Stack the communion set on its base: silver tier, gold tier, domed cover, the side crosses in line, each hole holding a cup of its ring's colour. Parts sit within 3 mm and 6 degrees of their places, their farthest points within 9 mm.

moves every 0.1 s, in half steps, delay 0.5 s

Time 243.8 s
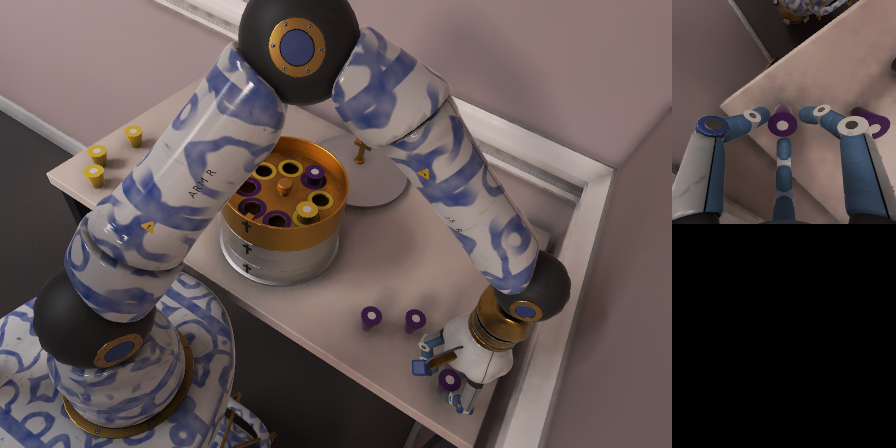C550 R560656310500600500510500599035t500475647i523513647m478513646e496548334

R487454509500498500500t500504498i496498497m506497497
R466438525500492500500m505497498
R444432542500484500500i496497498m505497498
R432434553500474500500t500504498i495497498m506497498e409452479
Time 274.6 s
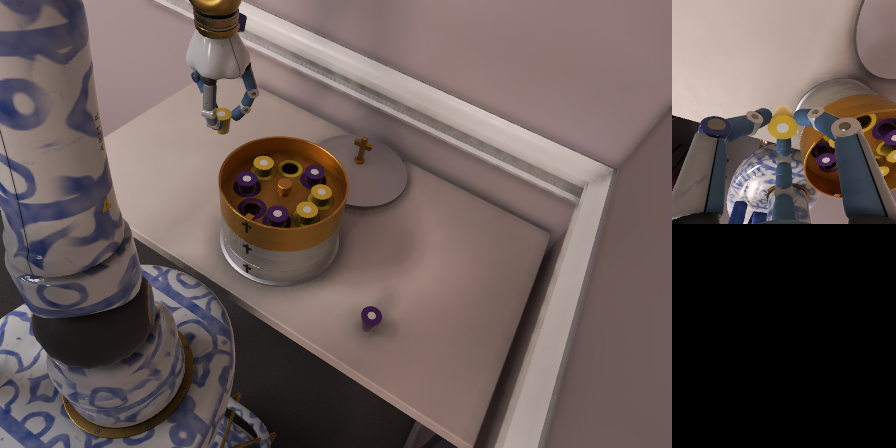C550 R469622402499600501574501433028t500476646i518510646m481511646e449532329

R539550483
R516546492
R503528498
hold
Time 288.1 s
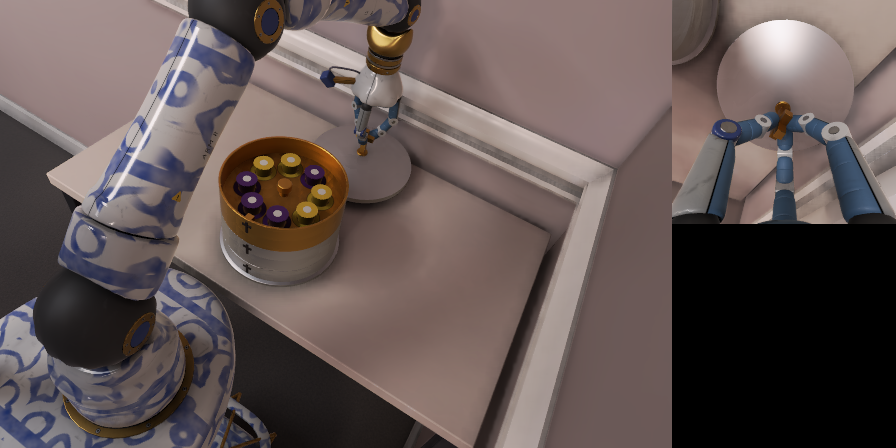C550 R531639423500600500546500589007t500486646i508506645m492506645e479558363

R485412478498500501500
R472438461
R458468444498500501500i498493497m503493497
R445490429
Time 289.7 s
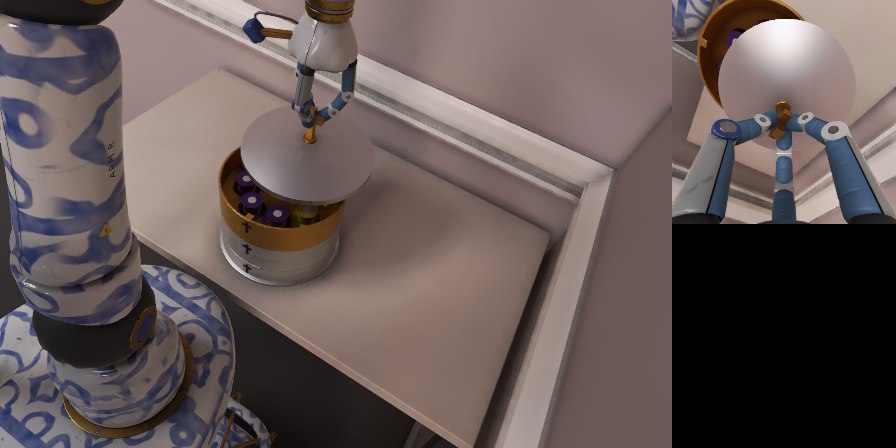C550 R501605384498600497547504588007t500485647i508505645m492505645e457530320

Ri495494497m506494496
R500498500
R500500500497500499500
R497502499494502499500
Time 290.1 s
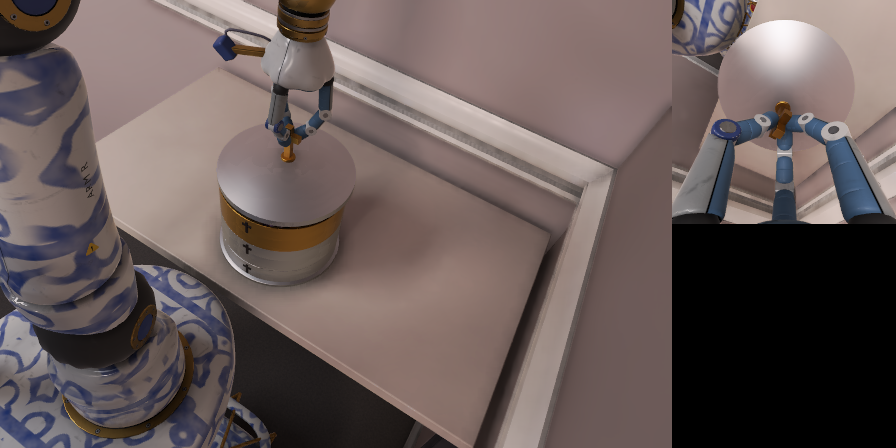C550 R495606376498600496548505588007t500485647i507506644m493506645e454529311

R498504501
R500508500497500499500
R500510500
R500508500
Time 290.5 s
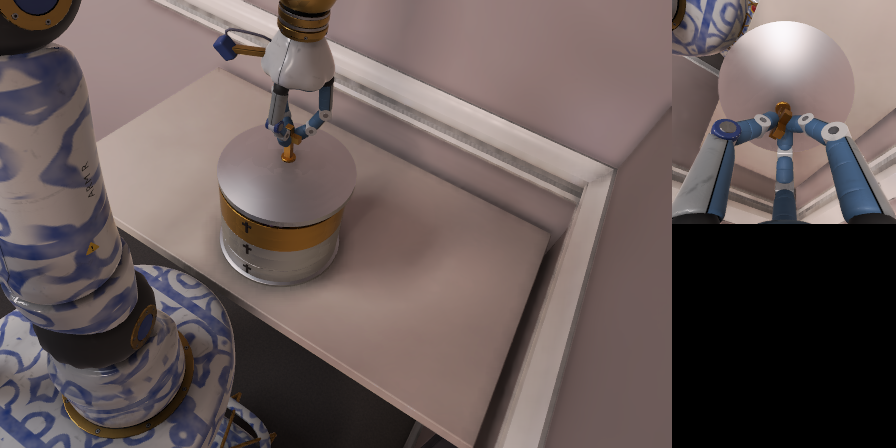C550 R495606376498600495548505587006t500485646i507506645m493506645e454529311

R500508500
R500508500t500510496i496493496
R500506500
R500504500
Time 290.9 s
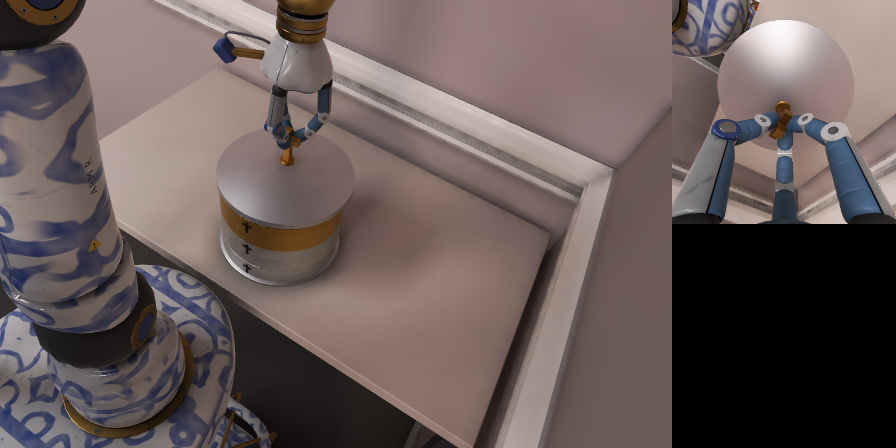C550 R495608376498600493549507587006t500485646i507506645m493506645e455529313

hold
hold
R500496500m505493496
hold
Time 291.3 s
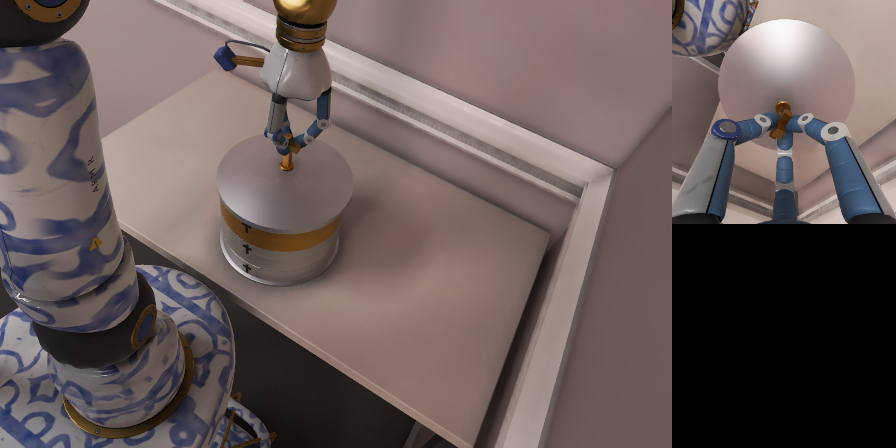C550 R495610376498600492549508587006t500485647i507506645m493506645e455529314

R500498500
hold
R500500500t500509496i497495497m504494497
Rt500504499i499498499m502498499
Rt500499500i501500500m499500500
Rt500499500i501500500m499501500
Rt500498500i502501500m498501500
Rt500498500i502501500m498501500
Rt500496499i505502500m495502500
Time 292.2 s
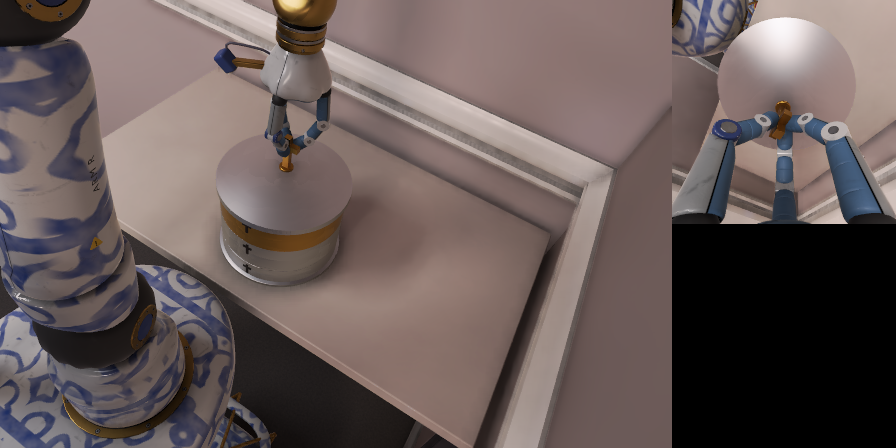C550 R495611376498600492549508587008t500484647i508506645m492506645e455529314

Rt500497499i507503501m494502501
Rt500499499m494502501
Ri504502502
Rt500499500i504502501m496502501
R500494500t500498500m496502501
R499484498i503501500
R499468498t500493500i507503500m493503500
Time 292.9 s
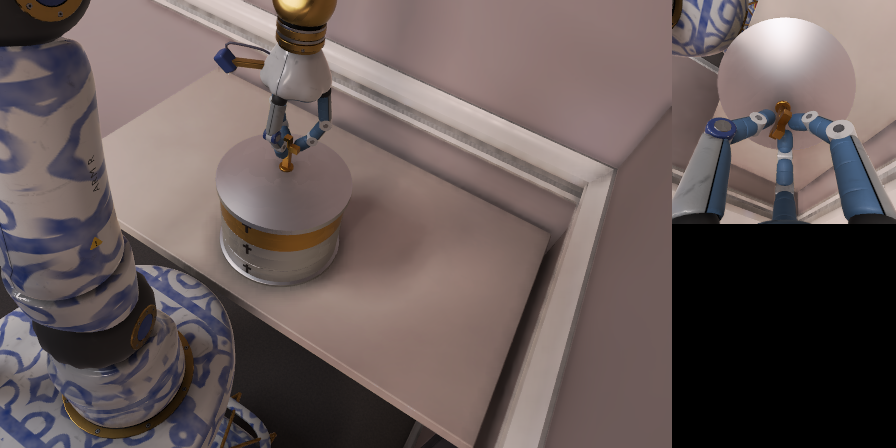C550 R495611376498600492549508587017t500480647i512508645m488508645e455529314

R500454500t500498500i502501500m498501500
R500442500t500494500i506503500m494503500
R500438500t500491500i509505500m491505500
R500442500t500488500i511506500m489506500
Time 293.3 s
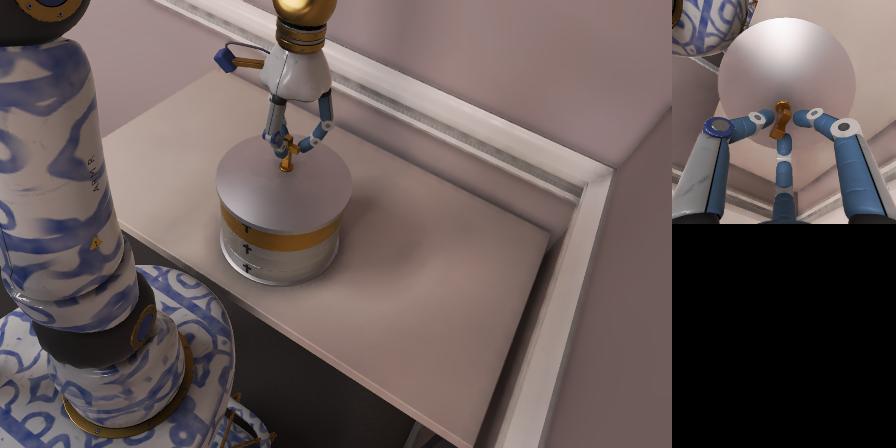C550 R495610376498600492549508587025t500479646i517511646m483510646e455529314

R500450500m492505500
R500462500
R500476500
R500488500
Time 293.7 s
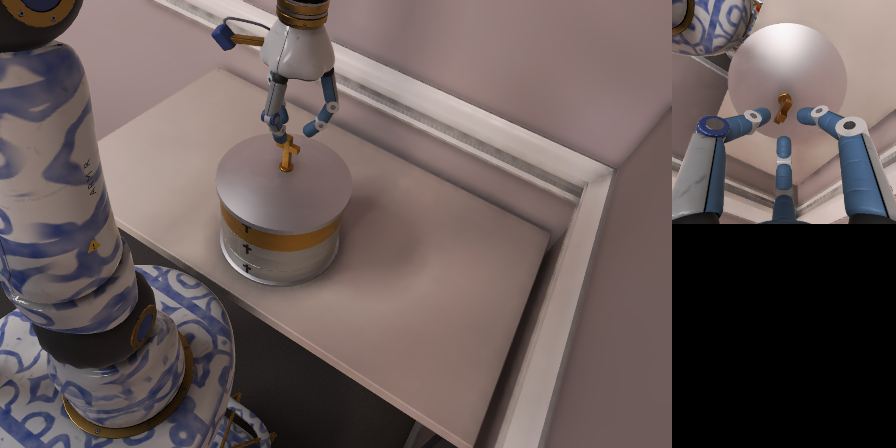C550 R495601376498600492549507587035t500474646i522513646m478513646e454529312

hold
hold
hold
hold
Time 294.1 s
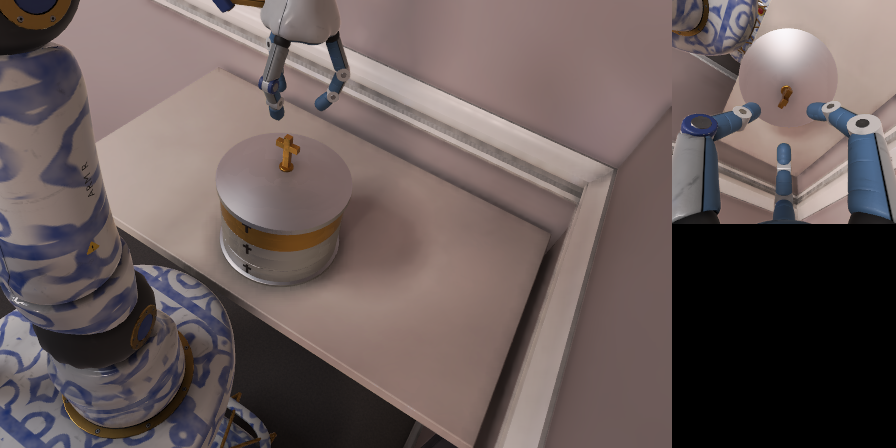C550 R495590376498600493549507587058t500463646i532518646m468519647e454529311

hold
hold
hold
hold
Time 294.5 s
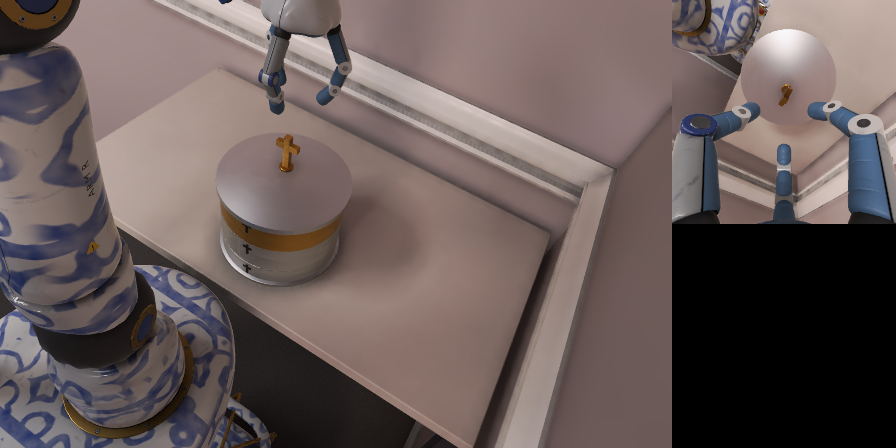C550 R495589376498600492549508587059t500462646i533519646m467519647e454529311

hold
hold
hold
hold
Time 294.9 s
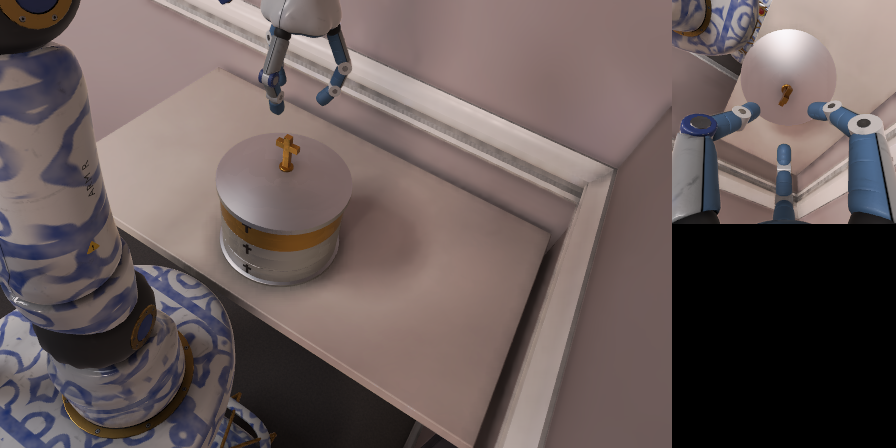C550 R495589376498600492549508587059t500462646i533519646m467519647e454529311

hold
hold
hold
hold
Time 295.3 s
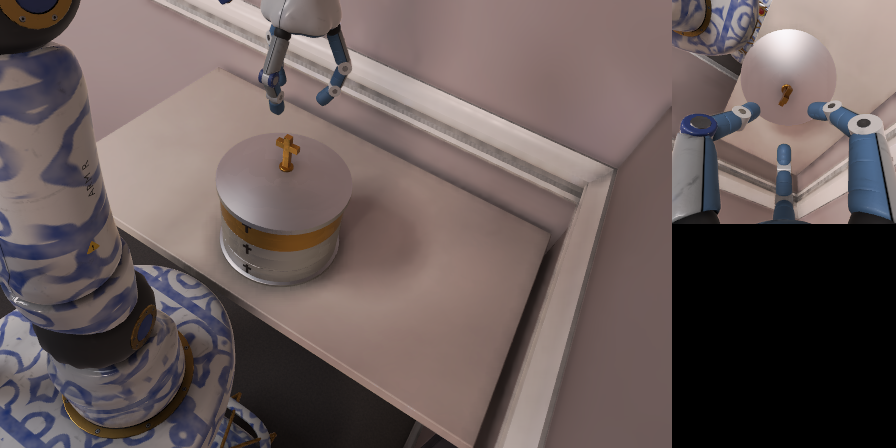C550 R495589376498600492549508587059t500462646i533519646m467519647e454529311

done
